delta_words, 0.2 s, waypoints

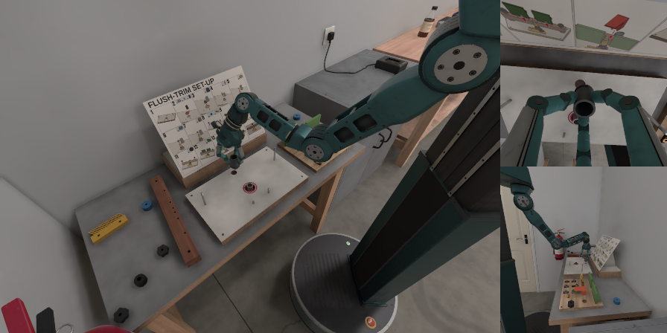R -92 622 637, 1 100 0, 97 -1 25, 25, tips 0 -20 152, 19 11 151, -19 11 152. Base. Camera 709, -3 72 69, 100 5 0

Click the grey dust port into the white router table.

R left 7 down 13 near 4 tipleft 1 close 15t500520490i476485484m525485485 B500500500
